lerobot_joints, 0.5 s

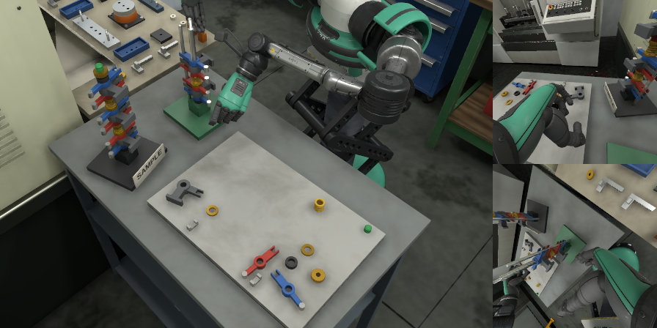R joints -1 77 30 119 122 -81 105, 403 -236 247, -2 99 -17, 40 -15 -90, 96, tips 15 -12 123, 21 106 124, 4 106 125, -13 107 122, -28 104 102. L joints 116 43 -100 118 56 -86 133, 543 95 174, 35 -32 -88, -69 -72 -1, 23, tips 16 -21 106, 17 -73 107, 6 -43 73, -10 -40 65, -21 -39 59. Torso joints 231. Base. Camera 918 925 1079, -31 -55 -77, -86 50 -1
{"right_j1.pos": -0.7, "right_j2.pos": 76.6, "right_j3.pos": 30.3, "right_j4.pos": 119.2, "right_j5.pos": 121.8, "right_j6.pos": -80.6, "right_j7.pos": 104.7, "right_grip.pos": 100, "right_thumb_x.pos": 15.0, "right_thumb_y.pos": -12.0, "right_thumb_z.pos": 123.1, "right_index_x.pos": 21.1, "right_index_y.pos": 105.7, "right_index_z.pos": 124.2, "right_middle_x.pos": 4.0, "right_middle_y.pos": 106.2, "right_middle_z.pos": 125.3, "right_ring_x.pos": -12.5, "right_ring_y.pos": 106.7, "right_ring_z.pos": 121.6, "right_little_x.pos": -28.2, "right_little_y.pos": 104.4, "right_little_z.pos": 102.2, "left_j1.pos": 115.8, "left_j2.pos": 42.8, "left_j3.pos": -99.9, "left_j4.pos": 118.3, "left_j5.pos": 56.4, "left_j6.pos": -85.9, "left_j7.pos": 133.0, "left_grip.pos": 24, "left_thumb_x.pos": 16.1, "left_thumb_y.pos": -20.6, "left_thumb_z.pos": 106.2, "left_index_x.pos": 16.6, "left_index_y.pos": -73.3, "left_index_z.pos": 106.6, "left_middle_x.pos": 6.2, "left_middle_y.pos": -43.3, "left_middle_z.pos": 73.5, "left_ring_x.pos": -9.9, "left_ring_y.pos": -40.0, "left_ring_z.pos": 65.3, "left_little_x.pos": -21.4, "left_little_y.pos": -38.9, "left_little_z.pos": 58.8, "t1.pos": 230.5, "forward.pos": 0.0, "left.pos": 0.0, "turn_left.pos": 0.0}

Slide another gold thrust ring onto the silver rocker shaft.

{"right_j1.pos": -0.6, "right_j2.pos": 76.7, "right_j3.pos": 30.4, "right_j4.pos": 119.2, "right_j5.pos": 121.9, "right_j6.pos": -80.6, "right_j7.pos": 104.7, "right_grip.pos": 100, "right_thumb_x.pos": 14.9, "right_thumb_y.pos": -11.9, "right_thumb_z.pos": 123.1, "right_index_x.pos": 21.1, "right_index_y.pos": 105.6, "right_index_z.pos": 124.2, "right_middle_x.pos": 3.9, "right_middle_y.pos": 106.2, "right_middle_z.pos": 125.3, "right_ring_x.pos": -12.6, "right_ring_y.pos": 106.7, "right_ring_z.pos": 121.6, "right_little_x.pos": -28.2, "right_little_y.pos": 104.3, "right_little_z.pos": 102.2, "left_j1.pos": 109.9, "left_j2.pos": 44.6, "left_j3.pos": -105.8, "left_j4.pos": 106.8, "left_j5.pos": 49.9, "left_j6.pos": -85.2, "left_j7.pos": 139.5, "left_grip.pos": 27, "left_thumb_x.pos": 16.1, "left_thumb_y.pos": -18.3, "left_thumb_z.pos": 106.7, "left_index_x.pos": 16.4, "left_index_y.pos": -75.5, "left_index_z.pos": 107.9, "left_middle_x.pos": 6.6, "left_middle_y.pos": -43.2, "left_middle_z.pos": 73.6, "left_ring_x.pos": -9.9, "left_ring_y.pos": -40.3, "left_ring_z.pos": 65.5, "left_little_x.pos": -21.0, "left_little_y.pos": -38.9, "left_little_z.pos": 59.0, "t1.pos": 229.5, "forward.pos": 0.1, "left.pos": 0.0, "turn_left.pos": 0.0}
